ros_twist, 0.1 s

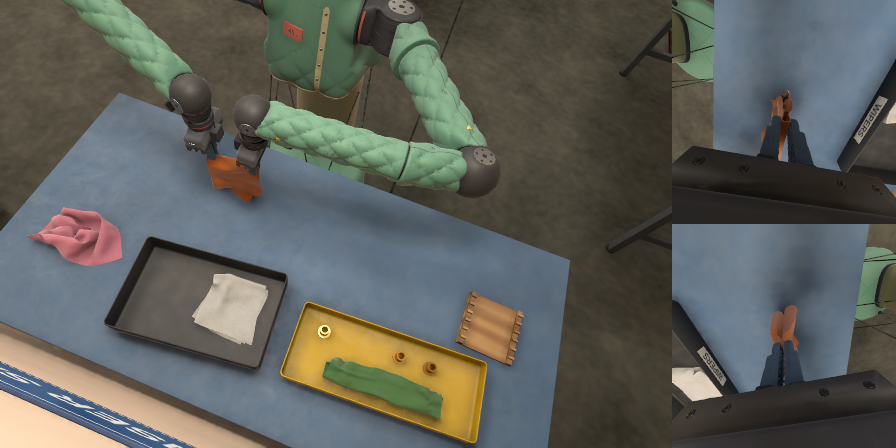R 616 -79 159, 0 7 -100, -100 -8 -1, 4. L 612 39 160, 0 -8 -100, 100 6 0, 12. Base. Camera 1150 373 1089, -45 -8 -89, -35 93 9

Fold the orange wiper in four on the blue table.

right_twist: {linear: {x: -0.009, y: 0.005, z: 0.041}, angular: {x: 0.00, y: 0.00, z: 0.00}}
right_gripper: {position: 0.000}
left_twist: {linear: {x: -0.003, y: -0.003, z: 0.033}, angular: {x: 0.00, y: 0.00, z: 0.00}}
left_gripper: {position: 0.006}
cmd_vel: {linear: {x: 0.000, y: 0.000}, angular: {z: 0.00}}
